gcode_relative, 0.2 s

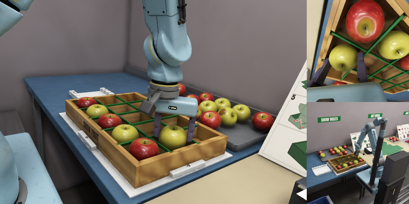R 427 24 69, 0 0 -100, -71 71 0, 64. Base. Camera 106 -357 299, 58 75 -30, 80 -59 8

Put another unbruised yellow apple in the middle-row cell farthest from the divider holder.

G91 G1 X0.0 Y-0.5 Z-1.8 A0.0 B0.0 C0.0 S60.8
